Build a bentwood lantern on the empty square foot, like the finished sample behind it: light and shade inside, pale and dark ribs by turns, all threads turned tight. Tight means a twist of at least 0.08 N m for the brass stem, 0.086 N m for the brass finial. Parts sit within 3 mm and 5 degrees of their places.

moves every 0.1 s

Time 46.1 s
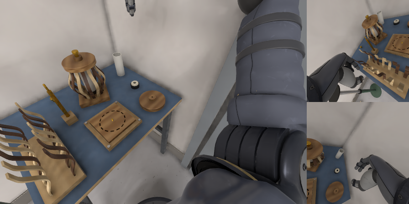C547 R480531386500600500484500599031t515524624i524570625m506570625r490540566l479539560e557511338 L391564285500600500532500405011t515471624i515435625m506456574r490460566l478461560e369550194

R460513486500496499500
R454515482500496499500
R452515480500495499500
R453515480500494499500
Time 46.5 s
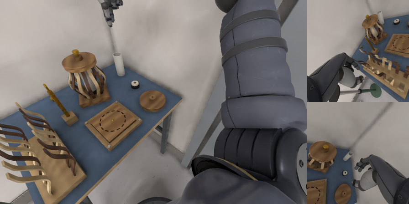C547 R460537379502600500477501597031t515524624i524570625m506570625r490540566l479539560e544510339 L391565285500600500532500405011t515471624i515435625m506456574r490460566l478461560e369550194

R454517480499493499500
R454518480500492500500e466499497
R454518479500492500500
R455519478500492500500
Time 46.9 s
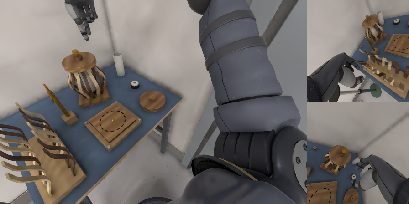C547 R440545370503600499466502594031t515524624i524570625m506570625r490540566l479539560e529510338 L391565285500600500532500405011t515471624i515435625m506456574r490460566l478461560e369550194

R455519479500491501500
R455520479500491501500
R455520480500491501500
R455519480500492501500
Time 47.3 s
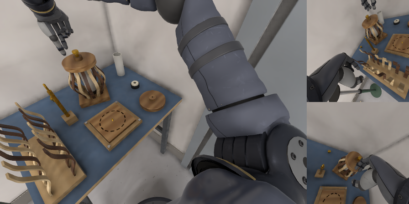C547 R420554361503600499453502588031t515524624i524570625m506570625r490540566l479539560e513514335 L391565285500600500532500405011t515471624i515435625m506456574r490460566l478461560e369550194

R455518480500492501500
R456518480500492502500
R460518481501493502500
R466519484501494502500
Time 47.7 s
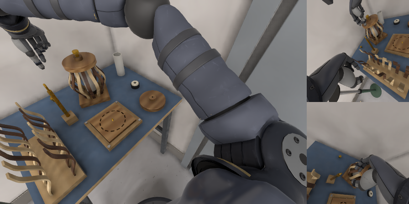C547 R403561354501600500445501583031t515524624i524570625m506570625r490540566l479539560e498520330 L391565285500600500532500405011t515471624i515435625m506456574r490460566l478461560e370550194

R476522489500495502500
R486526493500497501500
R494526497
R499523499
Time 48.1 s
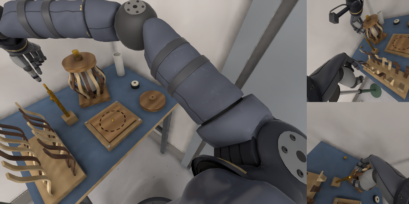C547 R396573350500600500441500581031t515524624i524570625m506570625r490540566l479539560e492525328 L391565285500600500532500405011t515471624i515435625m506456574r490460566l478461560e369550194

R501517500
R501511500
R500505500
R500502500
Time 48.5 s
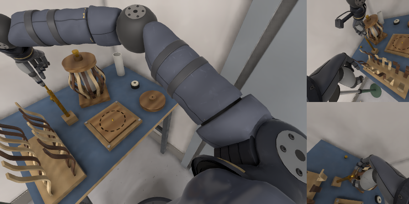C547 R396577350500600500441500581031t515524624i524570625m506570625r490540566l479539560e492528330 L391565285500600500532500405011t515471624i515435625m506456574r490460566l478461560e369550194

hold
hold
hold
R501511500
R500522500
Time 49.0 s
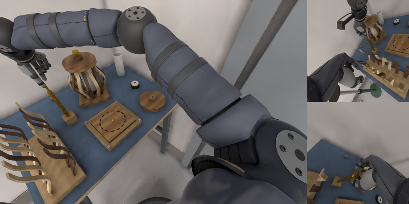C547 R396581350500600500441500581031t515524624i524570625m506570625r490540566l479539560e492528330 L391565285500600500532500405011t515471624i515435625m506456574r490460566l478461560e369550194

R500526501
R500525501
R500523500
R500519500
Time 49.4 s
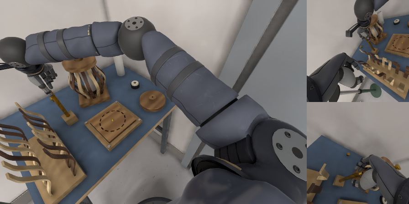C547 R396591350500600500441500581031t515524624i524570625m506570625r490540566l479539560e491533331 L391565285500600500532500405011t515471624i515435625m506456574r490460566l478461560e369550194

R500514500
R501510500
R501505500
hold
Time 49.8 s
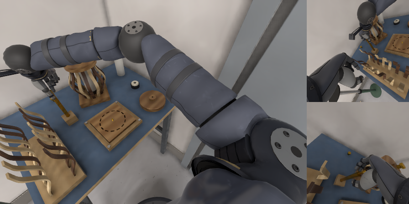C547 R396595350500600500441500581031t515524624i524570625m506570625r490540566l479539560e491536332 L391565285500600500532500405011t515471624i515435625m506456574r490460566l478461560e369550194

hold
Rt500505500i500496500m500495500
hold
R500500500t500505500i500495500m500495500
Rt500504500i500495500m500495500
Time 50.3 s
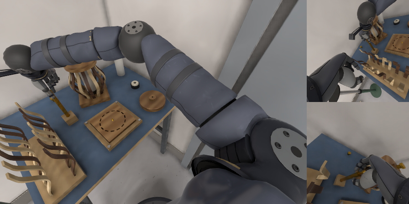C547 R396595350500600500441500581022t515528624i524566625m506565625r490540566l479539560e491536332 L391565285500600500532500405011t515471624i515435625m506456574r490460566l478461560e369550194

Rt500504500i500495500m500495500
Rt500504500i500495500m500495500
Rt499504500i500495500m500495500
Rt499504500i500495500m500495500
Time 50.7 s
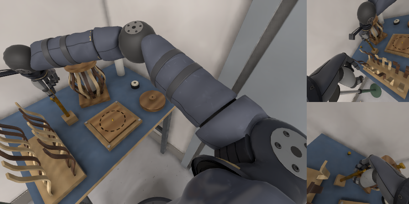C547 R396595350500600500441500581011t515533625i524560626m506558626r490540566l479539560e491536332 L391565285500600500532500405011t515471624i515435625m506456574r490460566l478461560e369550194

Rt499500500i500495500m500495500
Rt500503499i500499499m500499499
Rt501508497i499498498m500498498r500500498l500500498
Rt502514496i499497499m500497498r500500497
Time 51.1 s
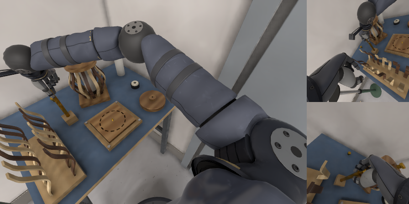C547 R396595350500600500441500581009t515534624i524559625m506557625r490540565l479539559e491536332 L391565285500600500532500405011t515471624i515435625m506456574r490460566l478461560e369550194

Ri499495498m500495497r500500497l501500497
Rt501511497i499494498r500500497
Rr500500497l501501497
Rr500500497
Rr500500497l500500498
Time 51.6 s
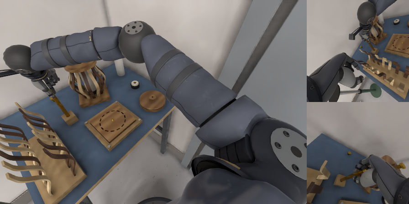C547 R396595350500600500441500581008t515535624i524558625m506557625r490540561l479540556e491536332 L391565285500600500532500405011t515471624i515435625m506456574r490460566l478461560e369550194

R500493500m500495498r500500497l500500498
R500483500
R500474499r500501498l500501498
R501470499
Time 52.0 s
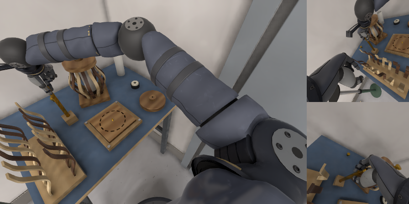C547 R396590350500600500441500581008t515535624i524559625m507557625r490540558l479540553e492533331 L391565285500600500532500405011t515471624i515435625m506456574r490460566l478461560e370550194

R503470500
R506470500500502500500r499501499l500501499
R515474499500505500500
R528482497500509500500
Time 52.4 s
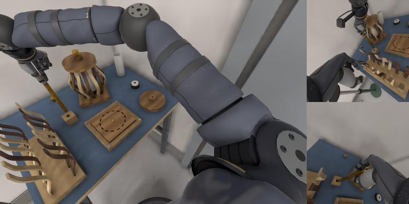C547 R399576350500600500444500583008t515535624i524558625m507557625r490541557l478542552e495526331 L391565285500600500532500405011t515471624i515435625m506456574r490460566l478461560e370550194

R539488496500513500500r500502499e528479509
R545490496499514500500e531478509
R547492496499515500500
R547495496500515499500
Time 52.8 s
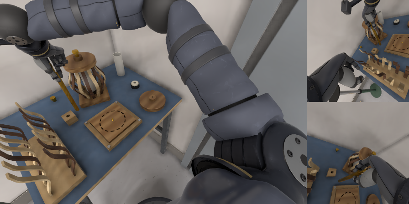C547 R417572348499600500462500592008t515535624i524558625m507557625r490543556l478542551e508518335 L391565285500600500532500405011t515471624i515435625m506456574r490460566l478461560e369550194

R546498496500515499500
R546500496499515499500
R545502496499514499500
R542504496500514499500
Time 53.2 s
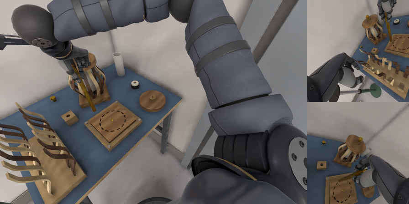C547 R437572346499600500483500598008t515535624i524558625m507557625r490543556l478542551e521514338 L391565285500600500532500405011t515471624i515435625m506456574r490460566l478461560e369550194

R537507496500512499500
R530510496500510499500
R521514498500507499500
R511517499499504499500
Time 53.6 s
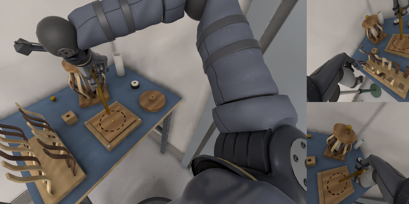C547 R450576345500600501498499600008t515535624i524559625m507557625r490543556l478542551e528514340 L391565285500600500532500405011t515471624i515435625m506456574r490460566l478461560e369550194

R503517499
R500513500
R500508500
hold
